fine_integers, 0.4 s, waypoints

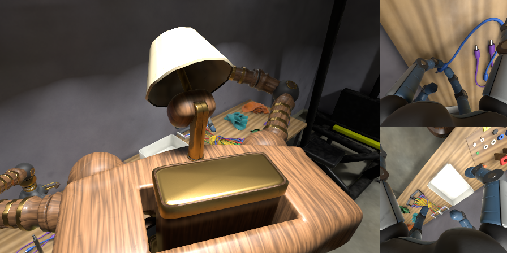R 570 -151 526, 0 0 -100, 88 47 0, 163, tips 0 -148 155, 79 1 179, 0 35 132, -80 0 179. L 588 614 53, 0 0 -100, -50 -86 0, 163, tips 0 149 155, 14 0 178, 0 -34 132, -15 0 179. Base. Camera -434 177 1170, 80 -26 -54, -28 -96 5
56972,-15114,52643,16172,26893,12,16290,0,-14799,15482,7942,57,17944,19,3451,13192,-8008,-6,17902,58823,61436,5350,-30290,8174,-31,16319,0,14855,15470,1405,-6,17771,7,-3424,13225,-1542,2,17855,0,0,0

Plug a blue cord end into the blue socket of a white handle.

56964,-15129,52644,16169,26892,20,16269,0,-14803,15477,8014,139,17933,24,3471,13213,-7974,-13,17902,57536,60675,10617,-30305,8192,-11,16317,0,14840,15485,827,-4,17428,6,-3370,13272,-996,4,17592,8,4,-1
